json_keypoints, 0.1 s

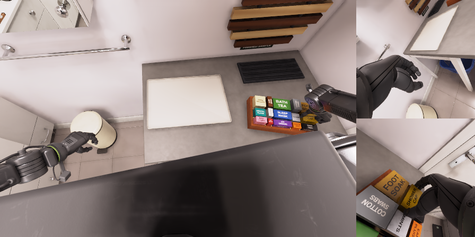R 277 -669 77, 1 -1 -100, -35 -94 1, 60, tips 13 4 105, 19 77 106, 5 77 105, -9 35 47, -18 35 43. L 323 283 141, 8 -6 -99, -78 61 -10, 12, tips 13 -26 105, 20 -52 105, 6 -51 105, -9 -34 56, -18 -33 50. Base. Head -12 66. Camera 110 -13 728, 40 -8 -91, -20 -98 0
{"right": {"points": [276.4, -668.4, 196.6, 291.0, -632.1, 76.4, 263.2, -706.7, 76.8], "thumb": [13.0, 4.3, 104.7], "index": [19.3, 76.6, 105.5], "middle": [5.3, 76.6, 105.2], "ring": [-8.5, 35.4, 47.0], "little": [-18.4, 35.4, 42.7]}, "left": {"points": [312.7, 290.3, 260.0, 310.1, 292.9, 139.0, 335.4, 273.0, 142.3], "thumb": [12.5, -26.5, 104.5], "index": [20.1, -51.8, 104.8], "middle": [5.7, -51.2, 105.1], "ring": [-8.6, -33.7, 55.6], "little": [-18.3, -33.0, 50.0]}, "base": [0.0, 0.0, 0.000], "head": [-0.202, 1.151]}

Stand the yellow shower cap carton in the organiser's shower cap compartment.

{"right": {"points": [276.3, -668.4, 196.8, 288.4, -639.0, 76.6, 265.8, -699.8, 76.9], "thumb": [13.0, 11.3, 104.7], "index": [19.3, 73.6, 105.5], "middle": [5.3, 72.6, 105.2], "ring": [-8.6, 35.5, 46.8], "little": [-18.1, 35.5, 42.8]}, "left": {"points": [312.5, 290.5, 260.0, 310.0, 292.9, 139.0, 335.1, 273.2, 142.4], "thumb": [12.6, -26.3, 104.1], "middle": [5.7, -50.8, 104.4], "ring": [-8.6, -33.7, 55.7], "little": [-18.1, -33.1, 50.1]}, "base": [0.0, -0.2, 0.000], "head": [-0.202, 1.150]}
